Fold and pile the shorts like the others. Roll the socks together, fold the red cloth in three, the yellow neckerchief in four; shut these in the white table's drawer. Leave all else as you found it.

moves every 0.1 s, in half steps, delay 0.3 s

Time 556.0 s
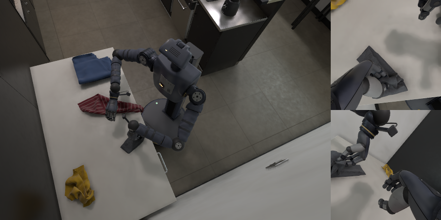C564 R446842391495586450492450414030t515524624i521569625m504569625r487570622l472572609e445816515 L488852368545578543557438554000t511456622i521443625m503439626r487446622l473446609e557806334

L482516481507496493500
L486512485504496496500
L489506488
L492504491
L496504496
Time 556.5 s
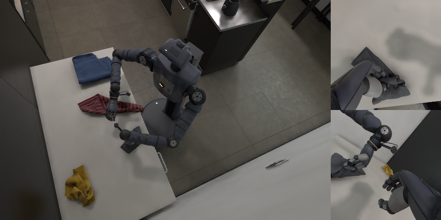C564 R446842391495586450492450414030t515524624i521569625m504569625r487570622l472572609e445816515 L483857362553565555545424547000t511456622i521443625m503439626r487446622l473446609e549806338

L499502499
Lt509465479
Lm502515493
hold
L500500500499500501500t509466479
L500500500491500508500t508474487i499518493m501513495r500501500l500499500e512494489
L500498500482500516500t505493497i499507497m501507497r500497500l500495500
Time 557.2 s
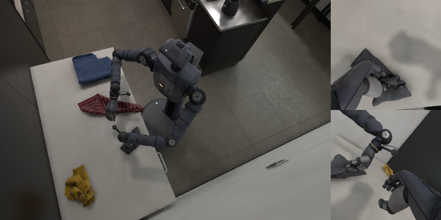C564 R446842391495586450492450414030t515524624i521569625m504569625r487570622l472572609e445816515 L481858361552564556544424547000t511456622i521443625m503439626r487446622l473446609e548806339

L501496499479500519500t504507502i499500500m501503499r500495500l500494500
L501496499479500519500t503511502i499497500m501501499r500494499l500493500
L501498499481500520500t503511502i500496500m500500499r500494499l500494500
L500498500481500520500t502509501i500496500m500498499l500495500
L500498500481500518500t501507501i500497500m500497500r500497500l500496500
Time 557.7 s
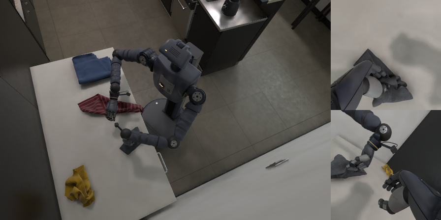C564 R446842391495586450492450414030t515524624i521569625m504569625r487570622l472572609e445816515 L481858361546575548551434555003t513459623i521442625m504440626r487443622l473442609e552805336

L500498500481498518500t501507500i500497500m500496500r500497501l500496500
L500498500481498518500i500497500m500496500r500497500
L500500500482500516500t500505499i500496500m500496500r500496500l500496500
L499500499484500515500t499500500m500496500r500496500
L499500499484500515500t499501500i500495500m500495500r500495500l500495500
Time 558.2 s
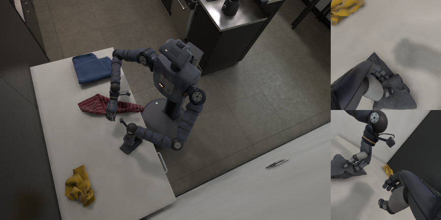C564 R446842391495586450492450414030t515524624i521569625m504569625r487570622l472572609e445816515 L480858360531589533561454565021t516473625i521437625m504438625r487437621l473434609e558806333

L499500499484500515500t499500500
L499500499484500515500t499503500i500495500m500496500r500496500l500496500
L500500500482500516500i500497500
L503500500482500516500t499503500i500497500m500497500r500497500l499497500e513500496
L503500500481500518500t499502500
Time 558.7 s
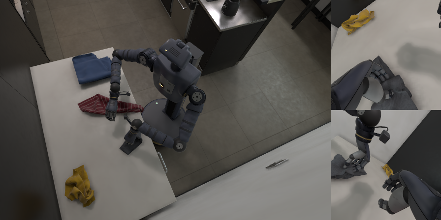C564 R446842391495586450492450414030t515524624i521569625m504569625r487570622l472572609e445816515 L480858359517597519566475571031t516477624i521431625m504431625r487430621l473428609e561807332

L504498502478500520500t499503499i500498500m500497500r500497500l500497500
L504498504475500523500l500498500
L504496504473500524500t500503500i500498500m500498500r500498500l500497500
L504494504473500524500i500498500
L505494506473500524500t500503500i500497500m500498500r500498500l500498500
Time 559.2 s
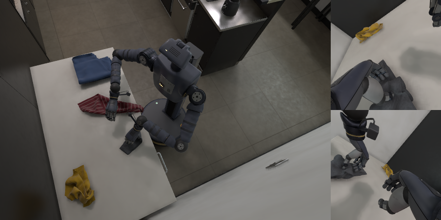C564 R446842391495586450492450414030t515524624i521569625m504569625r487570622l472572609e445816515 L479858358501600501568498573040t515481624i521427625m504427625r487426621l472424609e565808332

L504492504476500522500t500502500m500498500e506510503
L504492504479500519500t500503500i500498500m500497500r500497500l500498500e503506503
L503490500485500514500e501504501
L503490503493500507500t500503500i500498500m500498500r500497500l500497500e500502500
L504486504503500497500l500498500
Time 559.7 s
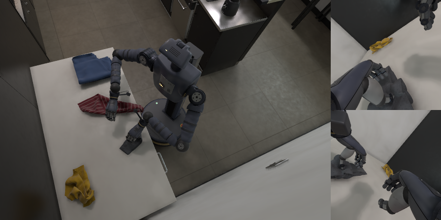C564 R446842391495586450492450414030t515524624i521569625m504569625r487570622l472572609e445816515 L480855359479595478565530570046t514485624i521423625m504424625r487423621l473421609e567812333

L508480509512500489500t501502500i500497500m500498500r500498500l500498500
L514476512521500481500i500498500
L516476515524500478500t500501500i500497500m500497500r500498500l500498500
L516480518518500481500l500498500
L516490518512500486500t500502500i500497500m500496500r501496500l500497500
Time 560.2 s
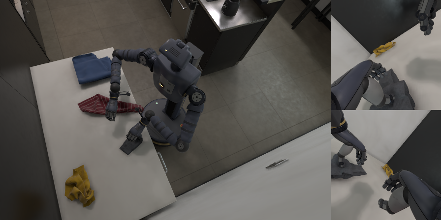C564 R446842391495586450492450414030t515524624i521569625m504569625r487570622l472572609e445816515 L481851360478595477565531570053t515488624i521420625m504420625r487420621l473418609e567810333

L514498515l500497500
L512504513t500503500i500497500m500497500r500496500l500497500e500500500
L512508513499500501500t500503500i500497500m500497500r500497500l501499500e501502501
L512512513497500503500t500503500i500497500m500497500r500497500l500498500e503508503
L512520513494500505500t500504500i500496500m500497500r500497500l500499500e505514506
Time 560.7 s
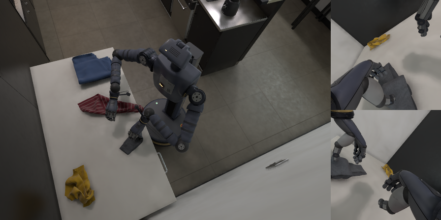C564 R446842391495586450492450414030t515524624i521569625m504569625r487570622l472572609e445816515 L486848365490599489567515572059t515490624i521416625m504416625r488415621l472413609e566809332

L509520510493500507500l500498500
L505514506l500498499
L503506503m500499500
hold
hold
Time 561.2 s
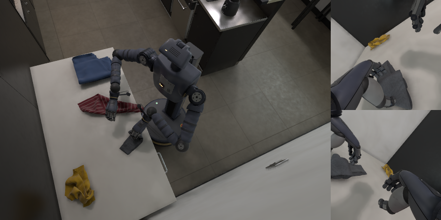C564 R446842391495586450492450414030t515524624i521569625m504569625r487570622l472572609e445816515 L488852368487598486567520572068t515495624i521412625m504412625r488411621l473411609e567811333

L507508502501506499500t500502500i500498500m500498500r500497500l499495498
L514518503503510497500t500504500i500496500m500496500r500496500l499493498
L515524502504510496500
L508524500504508496500
L503526500504504496500
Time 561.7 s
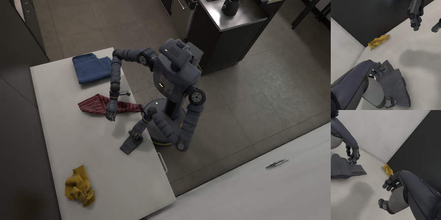C564 R446842391495586450492450414030t515524624i521569625m504569625r487570622l472572609e445816515 L489853368486598486568520571070t515496624i521411625m504411625r488410621l473412609e568812333

L500526500t500498500r500502500l500501500
L500518500501500499500t500493500i500503500m500502500r500505500l500504501
L499506499t500496500m500504500r500503500l499501501
L497500497t500492500i500504500m500503500r500504500l499500500
L496500496t501479499i499511500m500507500r500504500l499501500
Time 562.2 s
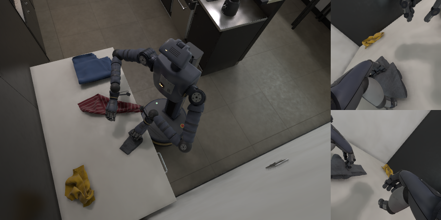C564 R446842391495586450492450414030t515524624i521569625m504569625r487570622l472572609e445816515 L491860369489599490572515567076t515498624i521407625m504407625r488408621l473409609e572814333

L496502496t502464494i499519499m500511499r500505500l500503500
L497502497499500501500t503465492i499521498m500513499r500506500l500505500
L497500497t501480495i500515498m500513499r500510500l500510500
L497500497499500501500t500495499m500510500r500511500l499509500
L497500497499500501500t499507502i500502499m500504500r500506500l500505500
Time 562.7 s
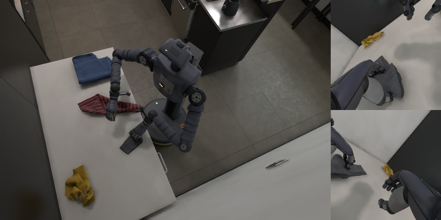C564 R446842391495586450492450414030t515524624i521569625m504569625r487570622l472572609e445816515 L490861368489599490572515567033t516468622i521423625m504417624r488415621l473414609e572813333

L499502499497500503500t498515504i500497501m500501501
L497502497t498524504i500490501m500494501r500495500l500495500e496496498
L497502497498500504500t498518503i500493501m500498501r500498500l500498500
L494500497498500504500t499514501i500495500m501497500r500497500l500498500
L497500497497500503500t500502500i500501500m501501500r500501500l500502500
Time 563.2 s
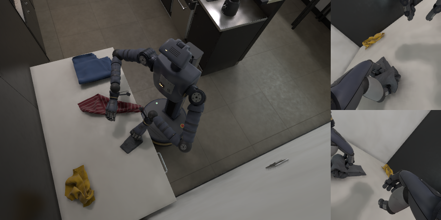C564 R446842391495586450492450414030t515524624i521569625m504569625r487570622l472572609e445816515 L489860367487598488572518567023t517466621i521430624m504426624r488425622l473423609e572814333

L497500497497500503500
L497502497497500503500t500497500i500503500m500503500r500504500l500503500
L497502497496500504500t501485498i500506499m500503499r500505500l500505500
L497502497496500504500t502470492i500514497m500507498r500505500
L497502497497500506500t504458484i500521495m500511497r500504500l500504500
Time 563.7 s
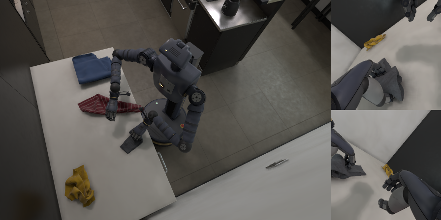C564 R446842391495586450492450414030t515524624i521569625m504569625r487570622l472572609e445816515 L488860366485598486572521566045t515484624i521424625m505423625r488422622l472421609e572813333

L497500497497500506500t504467485i500519495m500512497r500505500l500504500
L497500497494500505500t502481492m500510498r500506500l500506500
L497500497494500505500t501488495i499514496m500508499r500506500l500506500
L497500497494498505500t501490497i499513497r500506500l500505500
L497502497494498505500t500493498i499511498m500506499r500505500l500504500
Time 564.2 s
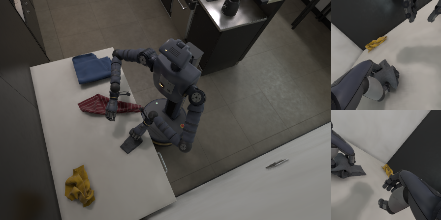C564 R446842391495586450492450414030t515524624i521569625m504569625r487570622l472572609e445816515 L487861365480596482571527566009t517456618i521433624m504432623r488430622l473428609e572814333

L497502497494500508500t500494499i500510498l500503500
L499502499490500512500t500489497i500512497m500506499r500503499l500503500
L499502499485500516500t501484494i500514496m500507498r500503499e501508504
L499502499482500519500t502479490i499517494m500509497l500502500
L499500499481500520500t502474486i499521492m500511496r500504500l500502500
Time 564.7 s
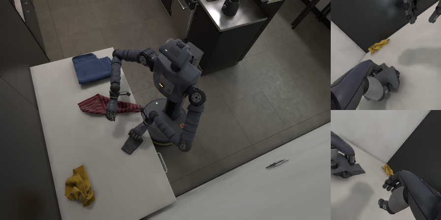C564 R446842391495586450492450414030t515524624i521569625m504569625r487570622l472572609e445816515 L486861365475594477569534564010t517460621i521435625m504434624r487436622l472435610e572815334

L500502500481500520500t503473485i499522492m501512496
L499500499484500518500t503473484i500523491
L499498499488500514500t503472484i500524490m501513495l500501500
L499498499493500507500r500503499
L500500500497500503500i498525490l500501500
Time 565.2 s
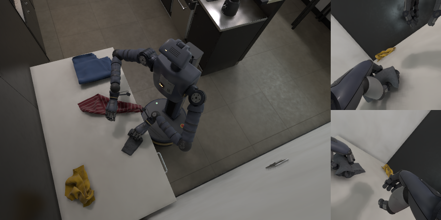C564 R446842391495586450492450414030t515524624i521569625m504569625r487570622l472572609e445816515 L486860364460584463561554557007t517457620i520434625m504435625r487438622l472438610e573819336

Ll500501500
Lr501503499
Li498526490
hold
Lt503472484m500514495r500503499l500501500
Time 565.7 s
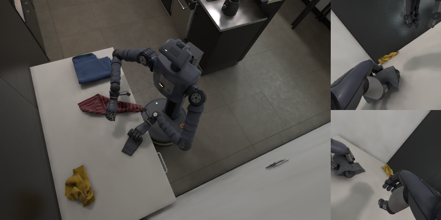C564 R446842391495586450492450414030t515524624i521569625m504569625r487570622l472572609e445816515 L485860363455579458558561554007t518456620i522434626m504435625r487439622l472439610e574820337

hold
Lr500503499
Lt503471483m501514494
Li502527490l500501500
hold
Lr501503500
Lt502470483
Lr500504499
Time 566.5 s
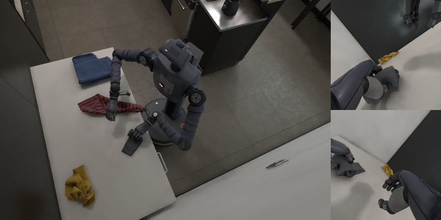C564 R446842391495586450492450414030t515524624i521569625m504569625r487570622l472572609e445816515 L485860363455579458558561554006t518456620i521435626m503436626r487440622l472441610e574820337

L500498500l500501500
L500492500503500497500i496527489m501515494
L500486500506498492500e493486493
L499480499510496488500e491482490
L499474499515496486500t503469482e491482490
L499472499518496481500
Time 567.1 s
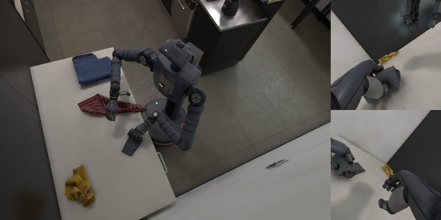C564 R446842391495586450492450414030t515524624i521569625m504569625r487570622l472572609e445816515 L485859364456580459558560554006t519457621i522434626m503436626r487441622l472442610e574820337

L497472497521496478500i504527489
L496474496524494478500r501503500l500501500
L496478493524494478500t503468481
L495482491524494478500
L493484493524492478500i501527489m501514494e480480493
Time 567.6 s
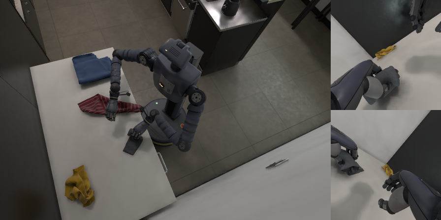C564 R446842391495586450492450414030t515524624i521569625m504569625r487570622l472572609e445816515 L485854363470590470564543564006t518457621i516435626m503438626r487442622l472442610e571815334

L493486493524492478500
L492488491524494478500t502466480i498527489
L492492488524494478500t500464479i491524490m502514494r500503499l500501500
L492494488522494480500i493525490
L492496488523494481500i499527489
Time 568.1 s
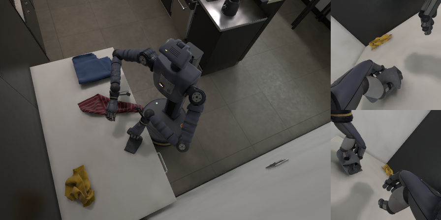C564 R446842391495586450492450414030t515524624i521569625m504569625r487570622l472572609e445816515 L485849362490599490565514574006t522460622i529438626m503438626r488443623l472443610e567810333

L491500487525494480500m500514494l500501500
L491502484525494480500t502464478i499527488r500502499
L491504484525494480500e486490499
L491504484526492481500e484490501
L488506484525492483500
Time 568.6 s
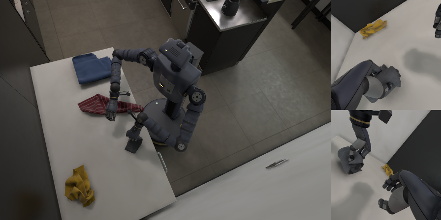C564 R446842391495586450492450414030t515524624i521569625m504569625r487570622l472572609e445816515 L483848360509599512561485578005t519459622i516438626m504440625r487444622l472444610e563808333

L489508483525492483500t502463478
L488510481526492481500
L488512478528492483500
L485516475526492484500r500502500
L484520471525492483500i501527489
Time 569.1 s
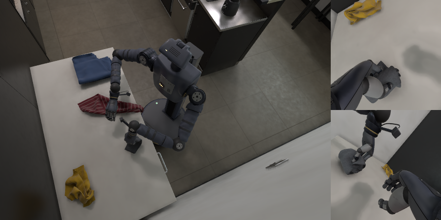C564 R446842391495586450492450414030t515524624i521569625m504569625r487570622l472572609e445816515 L481849357524590535551457574005t520459623i519438626m503441625r487445622l472444610e559806333

L483524470523494484500l500501500
L486524472522494488500
L488522478519494491500m502513494
L491516481514496492500
L493512487510498493500
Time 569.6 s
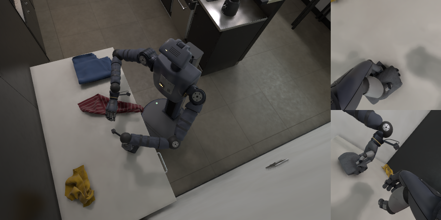C564 R446842391495586450492450414030t515524624i521569625m504569625r487570622l472572609e445816515 L477853351535574557538433564005t520460623i519438626m503441625r487446622l472444610e551806337

L496506493
Lt501462477
hold
hold
L500500500493498504500t500464480i501525490m500512495
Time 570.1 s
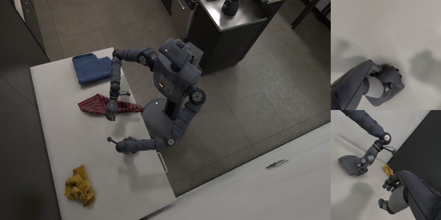C564 R446842391495586450492450414030t515524624i521569625m504569625r487570622l472572609e445816515 L475857347537564567531423556005t521460623i519439626m505441625r487446622l472445610e545805340

L499500499484500509500t500468483i501523491m500511496
L500500497480500510500t498476489i502518493m500508497r500499500l500499500
L500500497480500510500t496493497i502509497m500502499r500495500l500494500
L499500499481500512500t494506500i500500499m499498499r500492499l500493500
L499498499483500511500t494507501m499498500l500494500
